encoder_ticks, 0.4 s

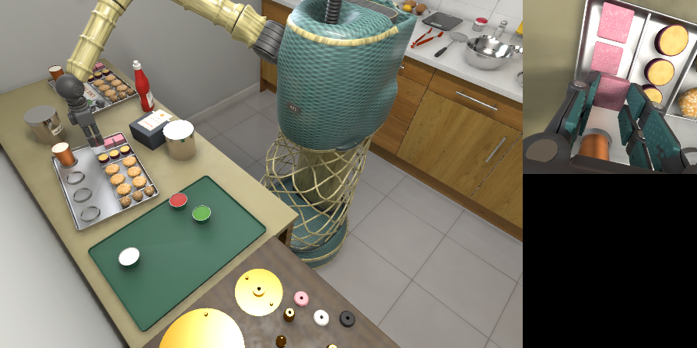R joints 137 54 12 94 119 54 -153, 708 -577 71, 0 1 -100, 26 97 1, 35. Torso joints 609. Base. Camera 978 536 938, -50 -44 -74, -68 73 2
3603,2662,2183,3121,3403,2667,311,35,609,0,0,2048

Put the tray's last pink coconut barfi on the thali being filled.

3580,2668,2193,3100,3394,2664,272,35,609,0,0,2048
